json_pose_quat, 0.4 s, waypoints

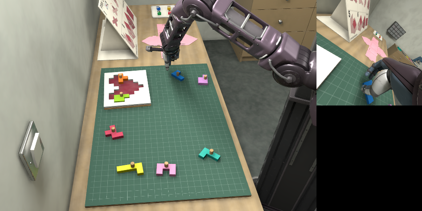R -101 -616 76, 0 0 -100, -94 -33 0, 22, tips 12 22 104, 20 57 106, 5 57 105, -8 33 55, -17 33 50. Base. Camera 859 -207 788, -67 -32 -67, -42 91 -1
{"arm": {"position": [-0.101, -0.616, 0.076], "rotation": [0.001, 0.817, -0.577, 0.002], "gripper": 0.022, "thumb": [0.012, 0.022, 0.104], "index": [0.020, 0.057, 0.106], "middle": [0.005, 0.057, 0.105], "ring": [-0.008, 0.033, 0.055], "little": [-0.017, 0.033, 0.050]}, "base": [0.000, 0.000, 0.000]}

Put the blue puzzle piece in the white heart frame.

{"arm": {"position": [-0.124, -0.579, 0.062], "rotation": [-0.003, 0.761, -0.649, -0.001], "middle": [0.005, 0.058, 0.105], "little": [-0.017, 0.032, 0.050]}, "base": [0.000, 0.000, 0.001]}
